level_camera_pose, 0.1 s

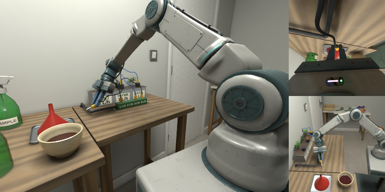R -245 193 617, -36 82 -44, 85 9 -52, 13. Base. Camera 1117, 0 24 97, 100 0 0
R439548404464582456585509448013 B500500500

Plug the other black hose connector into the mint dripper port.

R438542412472593474591516461000
